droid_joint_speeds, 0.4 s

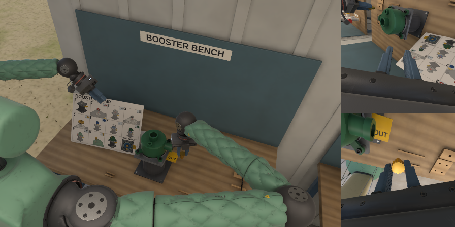R joints 92 70 -103 128 -97 80 -150, 589 -341 1004, 0 0 -100, 47 -88 0, 26. L joints 84 58 -84 124 110 -50 -125, 635 90 1153, 1 -73 -69, 6 69 -72, 24. Torso joints 757. Base. Camera -151 -510 1997, 68 22 -70, 34 -94 4

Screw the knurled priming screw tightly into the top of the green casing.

[0.07, -0.37, 0.13, 0.07, 0.14, 0.12, -0.08, 1.00, -0.02, 0.00, -0.02, 0.00, -0.02, 0.02, -0.01, 0.79, 0.021, 0.000, 0.000, 0.000]
